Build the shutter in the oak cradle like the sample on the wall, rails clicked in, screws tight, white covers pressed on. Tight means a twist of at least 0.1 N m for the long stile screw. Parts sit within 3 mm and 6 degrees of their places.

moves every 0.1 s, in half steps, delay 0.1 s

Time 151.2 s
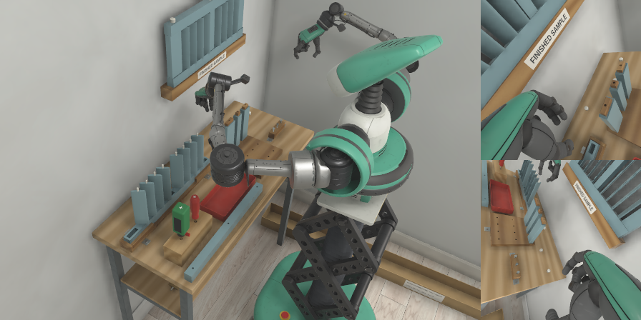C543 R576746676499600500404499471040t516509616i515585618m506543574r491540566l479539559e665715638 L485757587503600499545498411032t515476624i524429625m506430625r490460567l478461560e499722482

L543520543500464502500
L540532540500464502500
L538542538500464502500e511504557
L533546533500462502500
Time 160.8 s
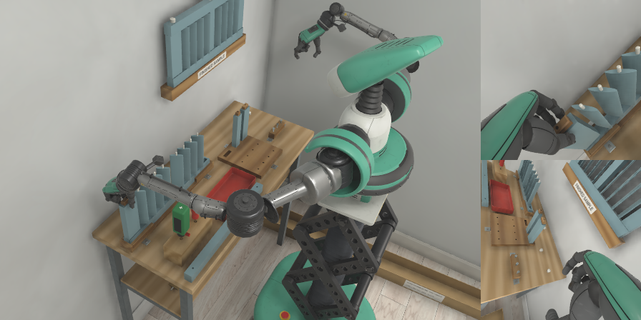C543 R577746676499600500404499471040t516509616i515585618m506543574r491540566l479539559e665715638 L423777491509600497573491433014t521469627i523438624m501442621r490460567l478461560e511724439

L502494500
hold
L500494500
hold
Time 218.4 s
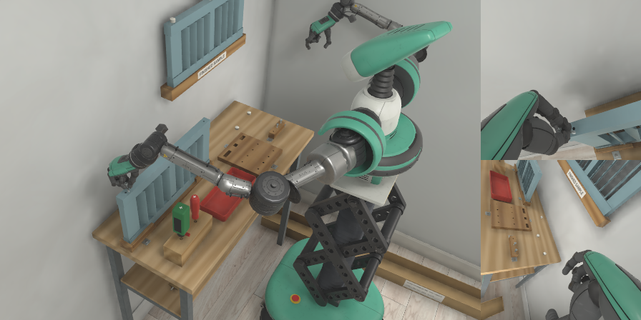C543 R591746698499600500404499472040t516509616i515585618m506543574r491540566l479539559e679715659 L425755490500600499597500474000t515461624i524451625m506448625r490459562l479460556e527723456

L490502517471500501500
L490502519473498500500
L493502512484498500500
L497504503492500500500
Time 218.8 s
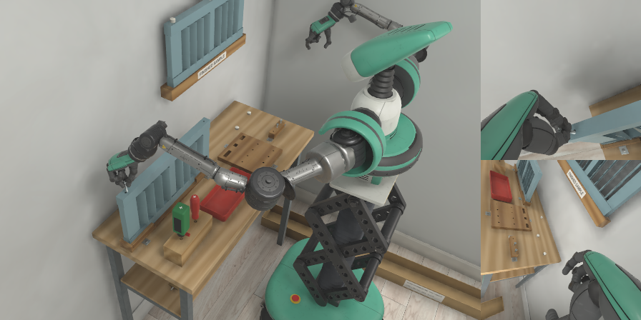C543 R591746697499600500404499472040t516509616i515585618m506543574r491540566l479539559e679715659 L424755492501599485597496475000t515461624i524451625m506448625r490459562l479460556e523723461

L500504498
L499502496
L497504497
hold
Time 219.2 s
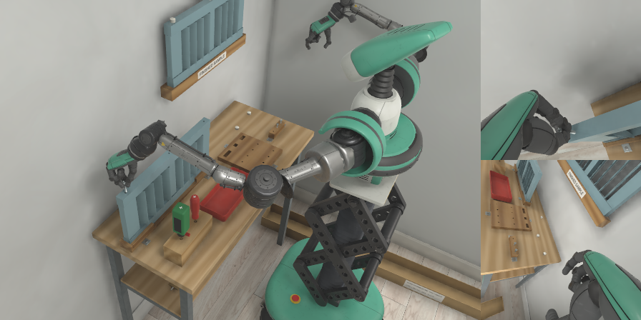C543 R591746697499600500404499472040t516509616i515585618m506543574r491540566l479539559e679715659 L423756492501598481597495475000t515461624i524451625m506448625r490459562l479460556e523723463

L498504500
L500506500
L502510500
hold
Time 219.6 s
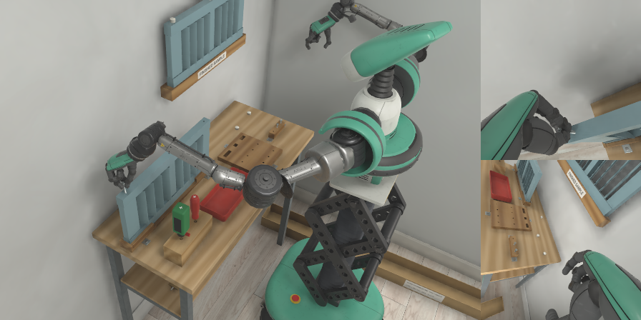C543 R591746698499600500404499472040t516509616i515585618m506543574r491540566l479539559e679715659 L423757492501598482597495475000t515461624i524451625m506448625r490459562l479460556e523723463

hold
hold
L500506500t500498499
L500512500t499500500m500501500
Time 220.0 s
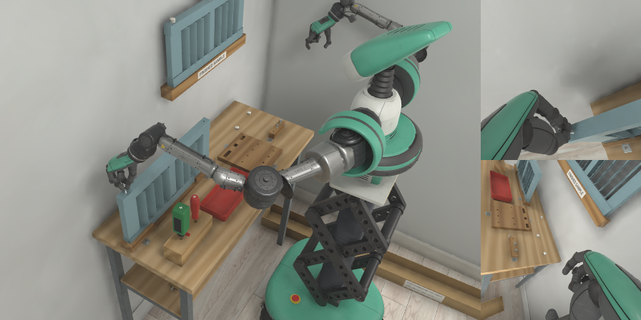C543 R591746698499600500404499472040t516509616i515585618m506543574r491540566l479539559e679715659 L423758492501598482597495475000t515461624i524451625m506448625r490459562l479460556e523723462

L500516500t500501500i500499500m500499500
L500514500t500501500i500498501m500498500
L500508500t501502500i500496501m500497500
Lt501502500i501492502m500496500
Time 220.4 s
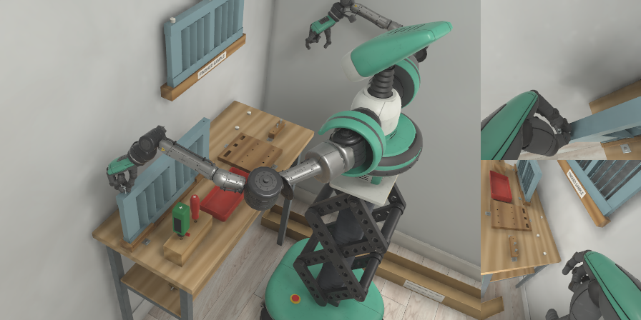C543 R591746697499600500404499472040t516509616i515585618m506543574r491540566l479539559e679715659 L423761492501598482597495475000t515463625i523452625m506447626r490459562l479460556e523724462

L500500500t500508500i501485501m500491500r500500502l500500501
L500498500t500509500i501485500m500489500l500500502
L500482500t500506500i500488499r500500502
L502466501t500502500r500500502l500500502
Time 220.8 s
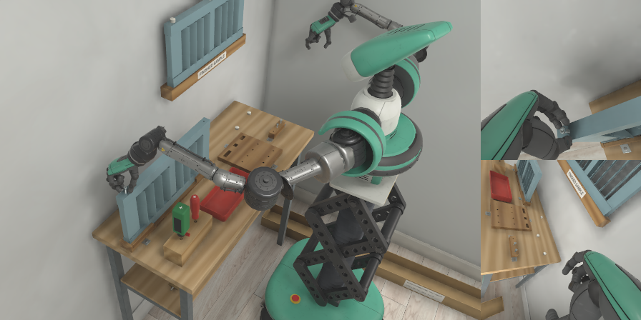C543 R591746698499600500404499472040t516509616i515585618m506543574r491540566l479539559e679715659 L423761492501598481597495475019t515471625i524439626m506437625r490459564l479460557e523724462

L513462511502502500500i500498500
L522466522502506500500r500501501l500501501
L527476527502506500500r500501501
L527484529502504500500l500501501
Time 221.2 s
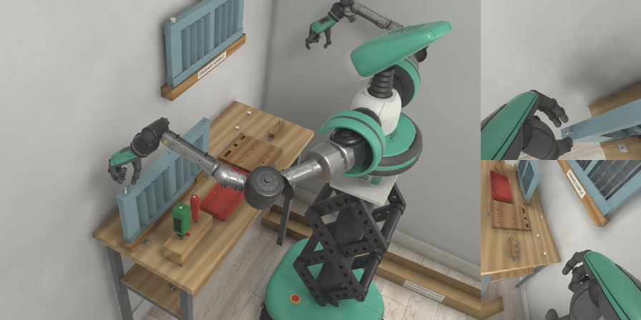C543 R591746698499600500404499472040t516509616i515585618m506543574r491540566l479539559e679715659 L426754495500598482596495473023t515472625i524435626m506434626r490460565l478460559e523723462

L519494518
L508498506500502500500
hold
hold
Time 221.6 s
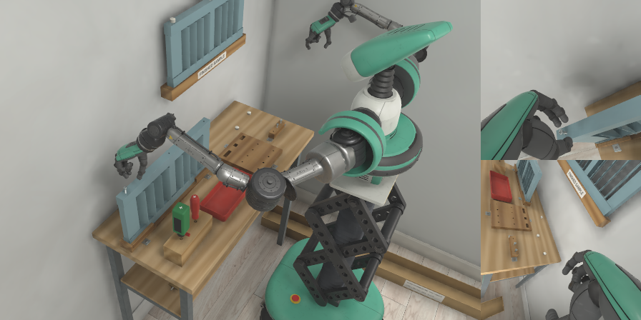C543 R591746698499600500404499472040t516509616i515585618m506543574r491540566l479539559e679715659 L429753498500599483596495471023t515472625i524435625m506434626r490460566l478461560e524723460

hold
hold
L519498520502502500500
L539496542502504500500
L557498561502506500500
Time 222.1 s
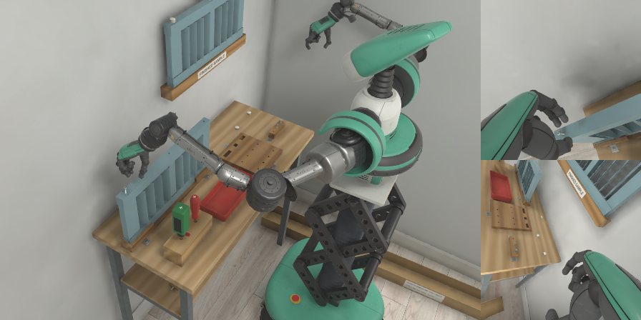C543 R590746697499600500404499472040t516509616i515585618m506543574r491540566l479539559e679715659 L431753500500599484595495470023t515472625i524435625m506434626r490460566l478461560e525723459

L568504572502506500500e514492480
L574510579502508500500e511496485
L575512581504508499500e506504492
L573516582504506499500e500504500
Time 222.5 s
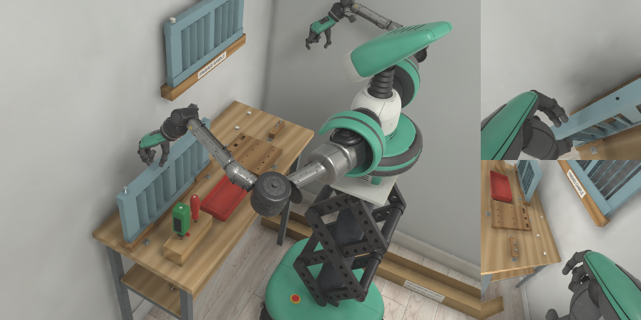C543 R591746698499600500404499472040t516509616i515585618m506543574r491540566l479539559e679716659 L445754515499599485594496465023t515472625i524435625m506434626r490460566l478461560e527722455

L572518580502506500500
L572520580502508500500
L573522582503508497500
L570524580503508497500
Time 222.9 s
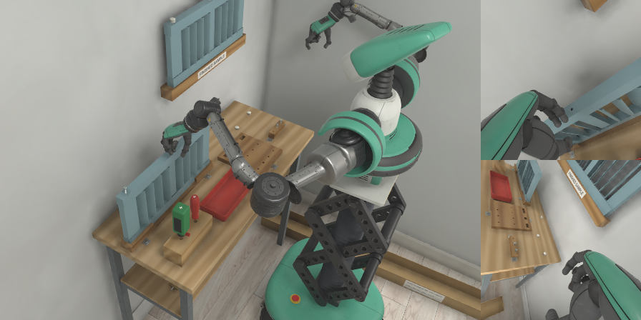C543 R591746698499600500404499472040t516509616i515585618m506543574r491540566l479539559e679716659 L461758532498599487592497460023t515472625i524435625m506434626r490460566l478461560e527723456

L568524581502508500500
L568526581502506500500
L569528582504506499500
L569528582503508497500
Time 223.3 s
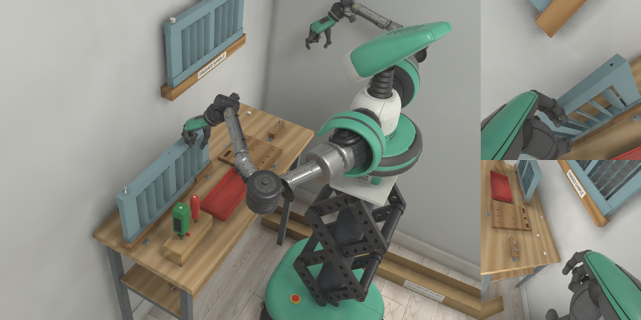C543 R591746697499600500404499472040t516509616i515585618m506543574r491540566l479539559e679716659 L475763549498599489590497456023t515472625i524435625m506434626r490460566l478461560e524727461

L568530581501508498500e476516549
L568528581502508500500
L566528581504508499500
L567532583504508499500
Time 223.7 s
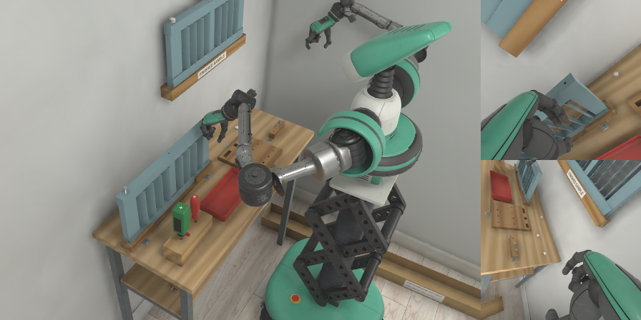C543 R591746698499600500404499472040t516509616i515585618m506543574r491540566l479539559e679716659 L490769566498600491587497451023t515472625i524435625m506434626r490460566l478461560e519731472

L565530583502508500500
L565530583502508500500
L565530583504506499500e492522578
L567530583504506499500e496520579
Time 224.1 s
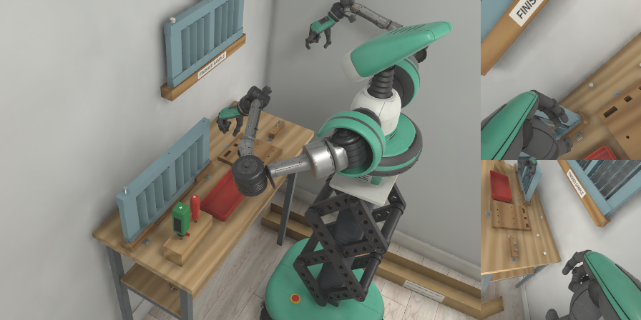C543 R591746698499600500404499472040t516509616i515585618m506543574r491540566l479539559e679716659 L504775583498600492584498446023t515472625i524435625m506434626r490460566l478461560e516737487

L564528581502508500500e501520582
L564530581501508498500e507524583
L565532583504508499500e513522581
L565532583504508499500e517520582
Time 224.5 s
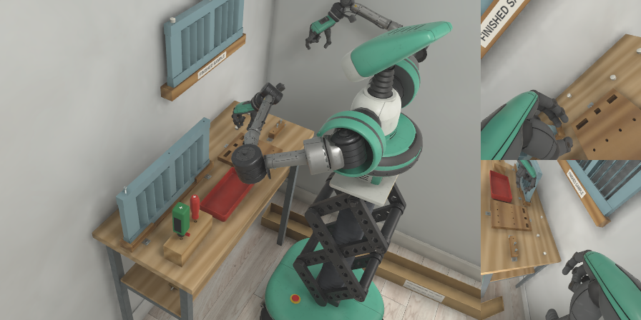C543 R591746698499600500404499472040t516509616i515585618m506543574r491540566l479539559e679716659 L517782601499600494581498442023t515472625i524435625m506434626r490460566l478461560e516741504

L565530583504508499500e521516581
L564532581504508499500
L564532581504508499500
L564532581504508499500
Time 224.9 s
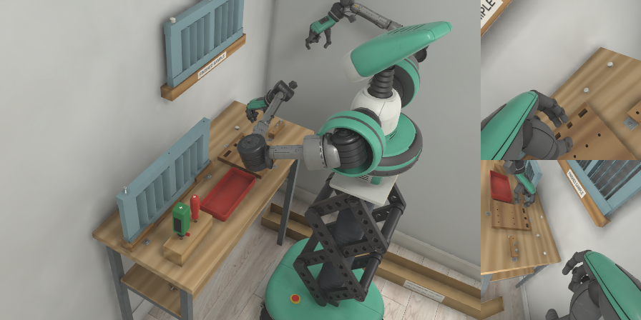C543 R591746698499600500404499472040t516509616i515585618m506543574r491540566l479539559e679716659 L531789618499600496578499437023t515472625i524435625m506434626r490460566l478461560e520745521

L564534581502508500500
L564538580504508499500
L563540578504508499500e551508568
L561546574503508497500e554508563
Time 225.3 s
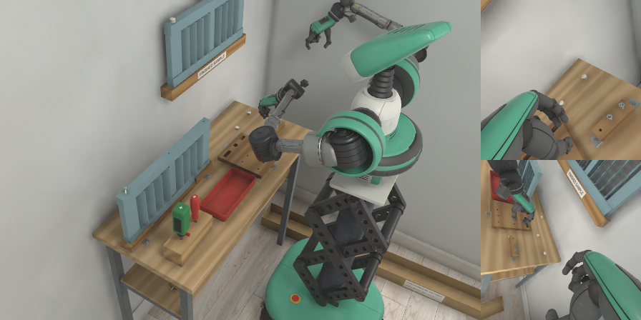C543 R591746698499600500404499472040t516509616i515585618m506543574r491540566l479539559e679716659 L545796635499600498574499433023t515472625i524435625m506434626r490460566l478461560e530749538

L552548566504508499500e554510555
L537544545504506499500
L518534523502504500500
L506524507502502500500
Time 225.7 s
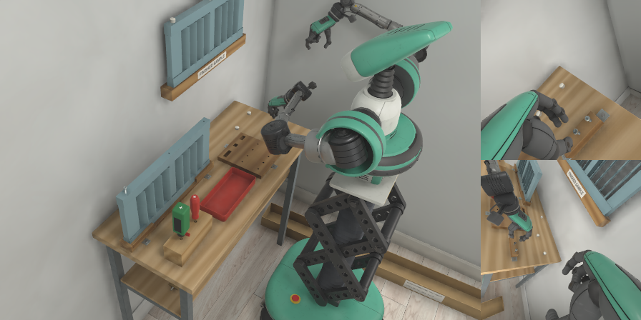C543 R591746698499600500404499472040t516509616i515585618m506543574r491540566l479539559e679716659 L555805647500600499571499429023t515472625i524435625m506434626r490460566l478461560e541751549

L500514500
L500506498
hold
L500500500
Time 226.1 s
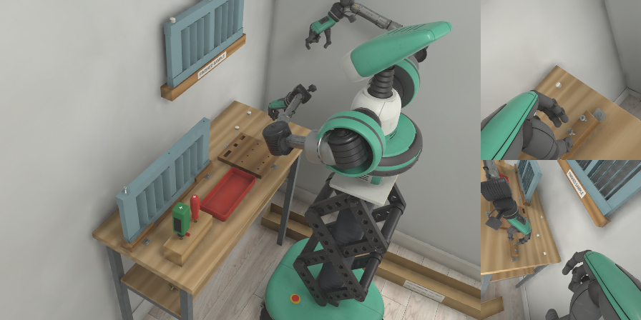C543 R591746698499600500404499472040t516509616i515585618m506543574r491540566l479539559e679716659 L555808647500600500570500429023t515472625i524435625m506434626r490460566l478461560e542752549

hold
L498502500
L498516500500500498500
L498530500
L500536498500500498500
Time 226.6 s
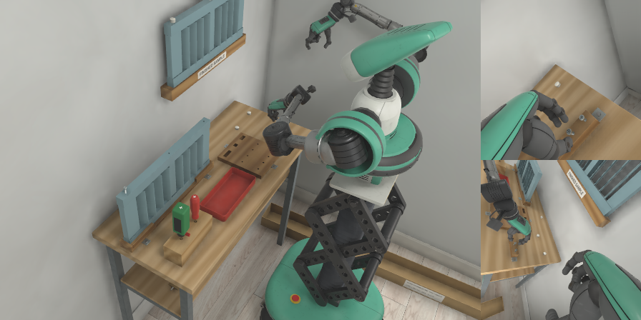C543 R591746698499600500404499472040t516509616i515585618m506543574r491540566l479539559e679716659 L555810647501600499570499429023t515472625i524435625m506434626r490460566l478461560e543753549

L500530500
L500518500
hold
hold
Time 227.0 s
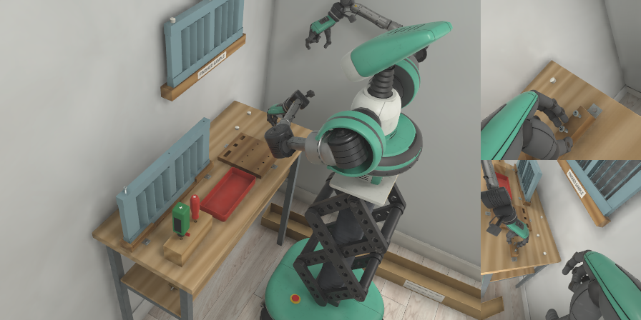C543 R591746698499600500404499472040t516509616i515585618m506543574r491540566l479539559e679716659 L555816647501600499570499429023t515472625i524435625m506434626r490460566l478461560e544755549

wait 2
Lt500496500i500503500m500503500
Lt500494500i500505500m500506500
Li500505500
Lt500495500i500506500m500506500
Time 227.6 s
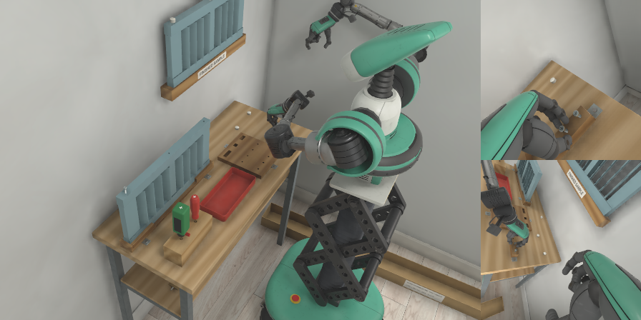C543 R591746698499600500404499472040t516509616i515585618m506543574r491540566l479539559e679716659 L555816647501600499570499429014t515468625i524439626m506438626r490460566l478461560e544755549

Lt500495500i500506500m500506500
Lt500495500i500506500m500506500
Lt500495500i500506500m500506500
Lt500495500i500505500m500505500
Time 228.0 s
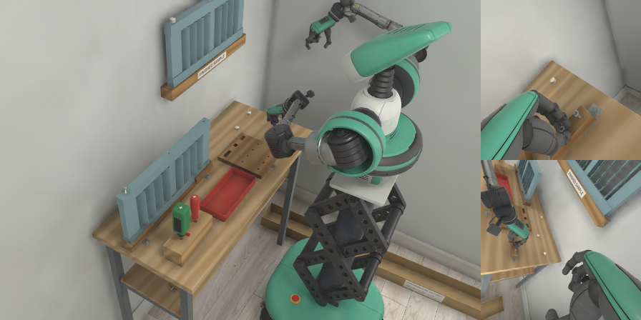C543 R591746698499600500404499472040t516509616i515585618m506543574r491540566l479539559e679716659 L555816647501600499570499429002t515462625i524445626m506446626r490460566l478461560e544755549

Lt500498499i499502499m500501499
Lt500496498i499502498m500501498r500500498l501500499
Lt500495498i499503498m500503498l501499498
Lt500493499i500503499m500504500r500500497l501500497
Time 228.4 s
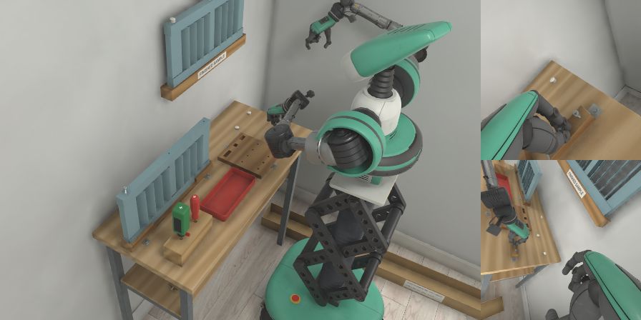C543 R591746698499600500404499472040t516509616i515585618m506543574r491540566l479539559e679716659 L555816647501600499570499429000t515461624i523450626m506448625r490460565l479461559e544755549

Ll500500498
hold
Lr500499499l500499499
hold
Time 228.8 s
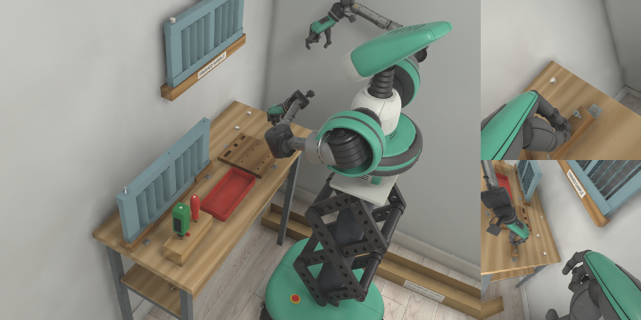C543 R591746698499600500404499472040t516509616i515585618m506543574r491540566l479539559e679716659 L555816647501600499570499429000t515461625i524452625m507449626r490460563l479461557e544755549

hold
L500480498
L500458498
L498446499e482476502
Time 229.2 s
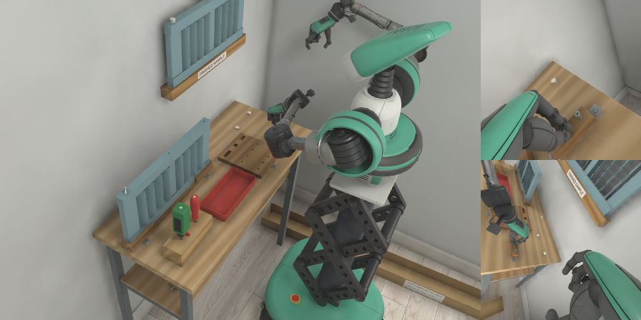C543 R591746698499600500404499472040t516509616i515585618m506543574r491540566l479539559e679716659 L554813647501600499570499429000t515461625i524452625m507449626r491459562l479460556e544755549

L497446495
L482450477
L468452458
L451450442
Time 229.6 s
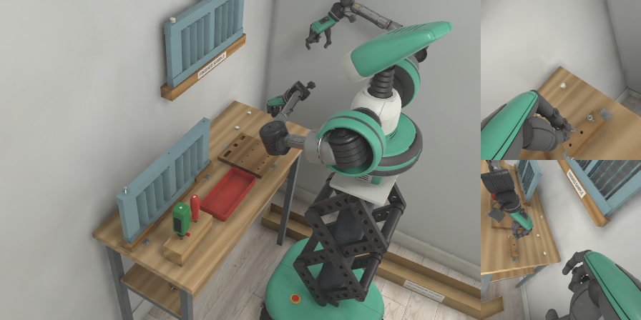C543 R591746698499600500404499472040t516509616i515585618m506543574r491540566l479539559e679716659 L552802644501600500570499429000t515460625i523453625m507449626r491459562l479460556e539751547

L442446429
L437444424e442480427
L439446422e445476424
L437450422e453476423
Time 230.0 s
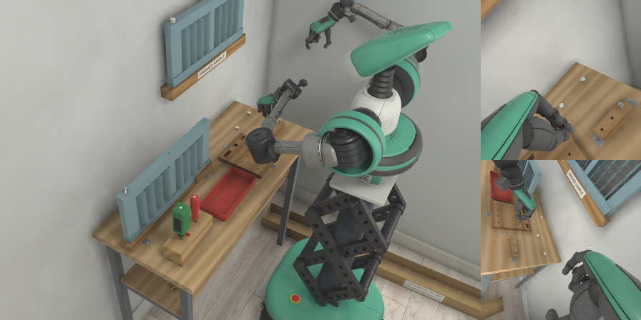C543 R591746697499600500404499472040t516509616i515585618m506543574r491540566l479539559e679716659 L540791630501600500570499429000t515459625i523453625m507449626r491459562l479460556e527748534

L435452423e460480419
L432452421e466478418
L434454421e472478416
L432458421e478476415
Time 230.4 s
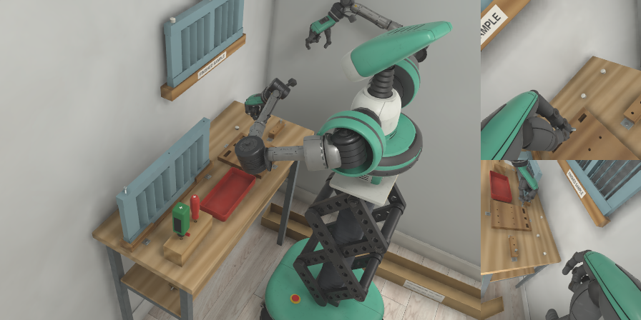C543 R591746698499600500404499472040t516509616i515585618m506543574r491540566l479539559e679716659 L527781614501600500570499429000t515459625i523453625m507449626r491459562l479460556e519744517

L432458421t501496499i500498501m499504498
L432460421
L432460421500500502500
L430460422t500497499
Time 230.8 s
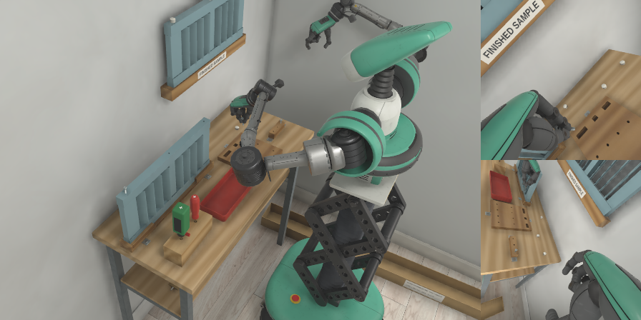C543 R591746698499600500404499472040t516509616i515585618m506543574r491540566l479539559e679716659 L512773598502600500570499429000t515458625i523451625m506449626r491459562l479460556e515739499

L430458422i500501500
L431460424t499497499m500503498e509468426
L431462424
L428464422
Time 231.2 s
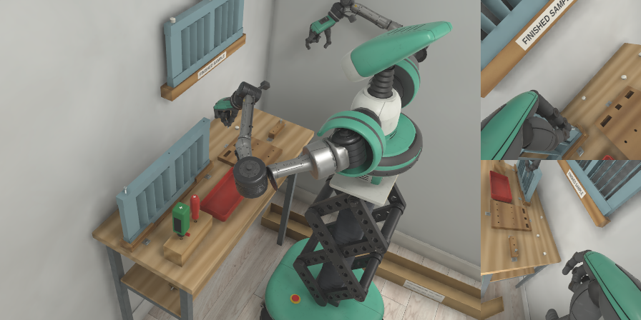C543 R591746698499600500404499472040t516509616i515585618m506543574r491540566l479539559e679716659 L498765582501600500570499429000t515458625i523452625m506450625r491459562l479460556e516734482

L426470421
L424472421
L424476423
L424478423
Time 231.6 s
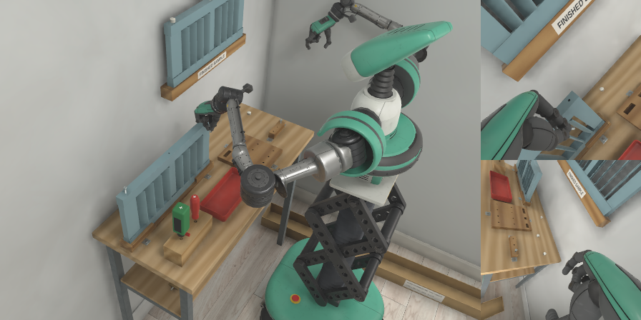C543 R591746697499600500404499472040t516509616i515585618m506543574r491540566l479539559e679715659 L482758566501600500570499429000t515458625i523453625m506450625r491459562l479460556e520729469

L424480423498500500500
L424482423
L423484424
L424488423e508486484
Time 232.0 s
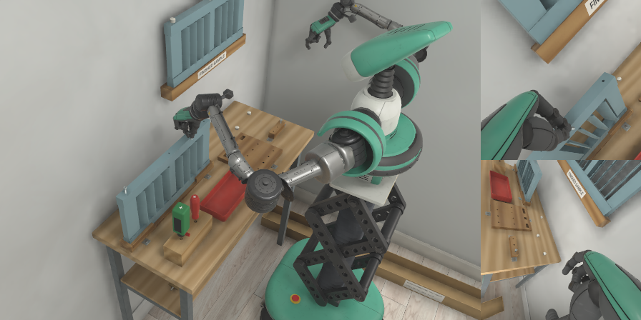C543 R591746698499600500404499472040t516509616i515585618m506543574r491540566l479539559e679715659 L466755550501600499570499429000t515458625i523453625m506450625r491459562l479460556e523727462

L430492430
L449496450
L471500472
L489506488
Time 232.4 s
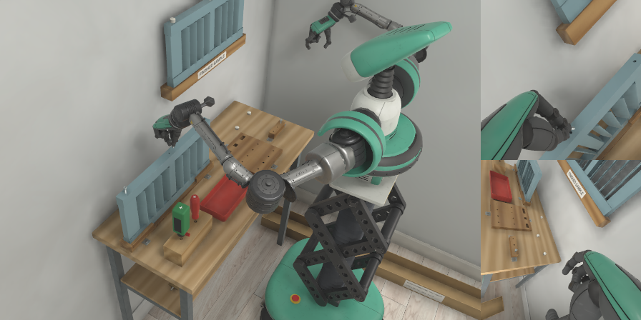C543 R591746697499600500404499472040t516509616i515585618m506543574r491540566l479539559e679716659 L453753537501600500570499429000t515458625i523453625m506450625r491459562l479460556e524725460

L497508495
L500506500
hold
hold
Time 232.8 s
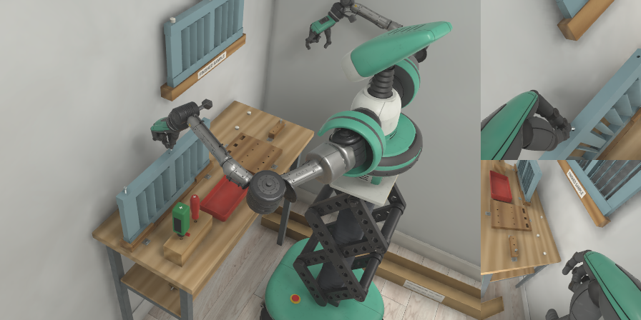C543 R591746698499600500404499472040t516509616i515585618m506543574r491540566l479539559e679716659 L452755536501600499571499429000t515458625i523453625m506450625r491459562l479460556e525725460

L500500500
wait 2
L503500503487500507500
L503502505474498512500
L504500507473498515500
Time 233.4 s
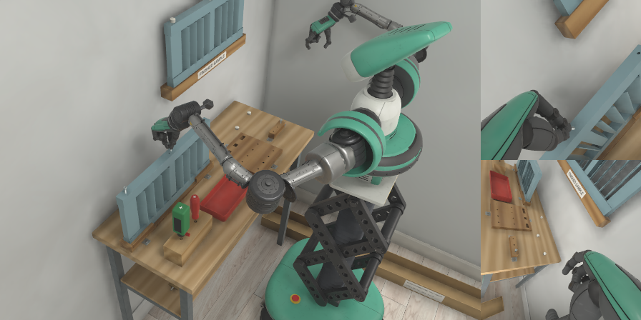C543 R591746697499600500404499472040t516509616i515585618m506543574r491540566l479539559e679716659 L452755536498600494571497429000t515458625i523453625m506450625r491459562l479460556e524725460

L503500505476500512500
L503500503483500508500
L502500501489500505500
L500500500495500503500
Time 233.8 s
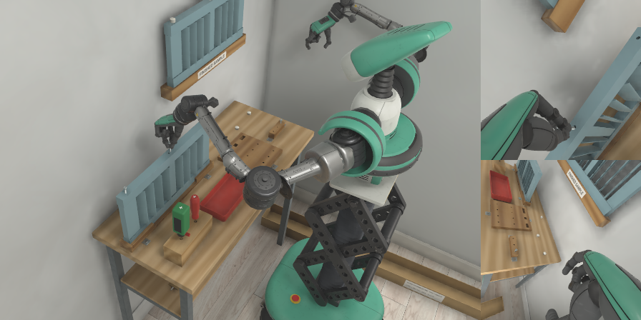C543 R591746698499600500404499472040t516509616i515585618m506543574r491540566l479539559e679716659 L453755537490597479571492430000t515458625i523453625m506450625r491459562l479460556e522725463

L500500502
L500500502498500500500
hold
hold
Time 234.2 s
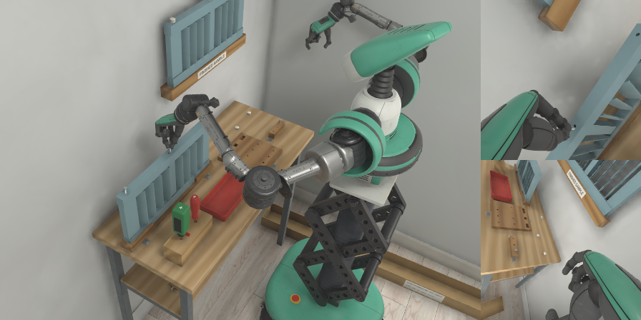C543 R591746697499600500404499472040t516509616i515585618m506543574r491540566l479539559e679716659 L453755537489597476571491431000t515458625i523453625m506450625r491459562l479460556e522725464

hold
L500502502499500502500
L501504506
L499504506499500502500
L499504502
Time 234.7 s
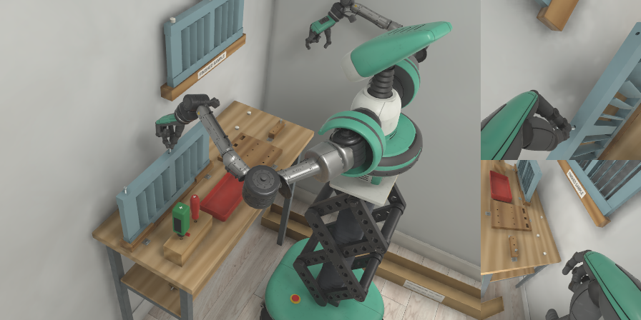C543 R591746697499600500404499472040t516509616i515585618m506543574r491540566l479539559e679716659 L453756537488596476571491431000t515458625i523453625m506450625r491459562l479460556e522725464

L498504500498500500500
L498504499
L496504499
L496504499
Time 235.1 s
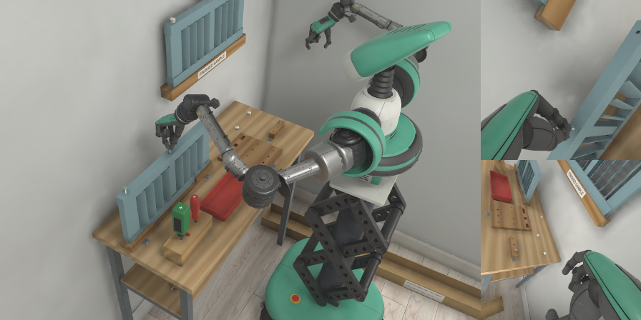C543 R591746698499600500404499472040t516509616i515585618m506543574r491540566l479539559e679716659 L452756538488596475571491431000t515458625i523453625m506450625r491459562l479460556e521725465

L498504499
L498504499
L500506500
L500508500
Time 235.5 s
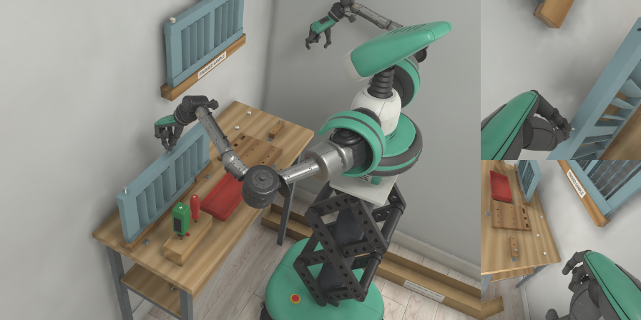C543 R591746698499600500404499472040t516509616i515585618m506543574r491540566l479539559e679716659 L451757538488596475571491431000t515458625i523453625m506450625r491459562l479460556e521726465

L502506500
hold
L500500500
hold
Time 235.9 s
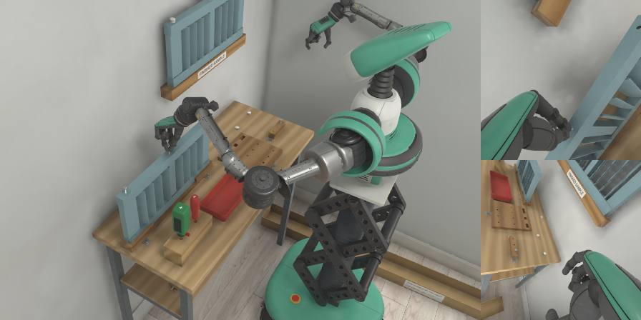C543 R591746698499600500404499472040t516509616i515585618m506543574r491540566l479539559e679716659 L452759538488596475571491431000t515458625i523453625m506450625r491459562l479460556e522726465

L500500500t499498499m500501499
L500506500t500499500m500501500
L500510500t500501500m500499500
L500514500i500498500m500499500
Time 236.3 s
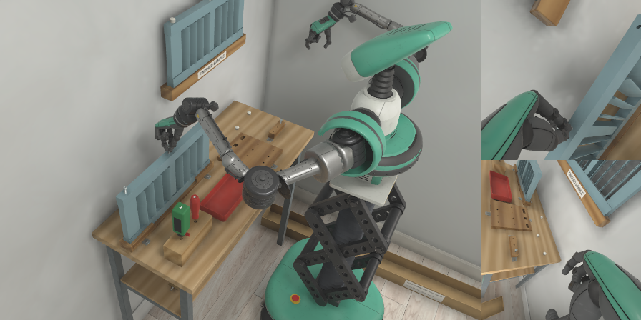C543 R591746698499600500404499472040t516509616i515585618m506543574r491540566l479539559e679716659 L452760538488596475571491431000t514459625i523453625m506449626r491459562l479460556e522726465

L500514500t501502500i500497501m500498500
Lt501502500i500496501m500497500
Lt501505500i501491501m500494500r500500501l500500501
Lt501510500i501487501m500488499r500500502l500500502
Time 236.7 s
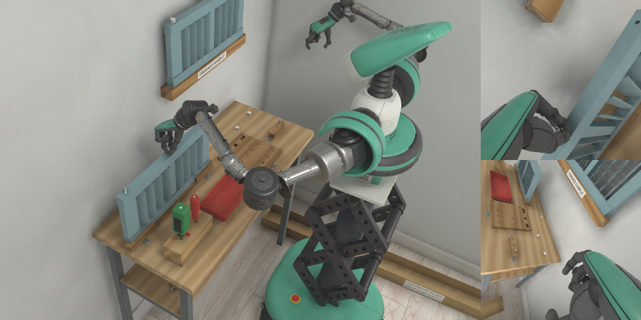C543 R591746698499600500404499472040t516509616i515585618m506543574r491540566l479539559e679716659 L451762538488596475572491431000t514462625i523451625m506446626r491459562l479460556e522727465

L500496500t501509500i502481499m500486499
L502480500i501483498m500488499r500500502
L505464503502502500500i500487498m500492500l500501501
L518460516502504500500i499499500m500501500r500500502
